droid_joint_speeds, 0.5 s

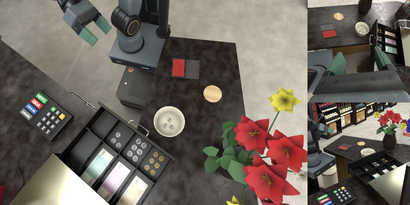R joints 29 -28 121 55 95 56, 311 34 321, 31 76 -57, 92 -9 38, 77. Torso joints 501. Camera 635 339 781, -28 -12 -95, -28 96 -4

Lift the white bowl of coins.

[-0.96, 0.06, 0.21, -0.13, -0.93, 0.52, 0.29, 0.000]
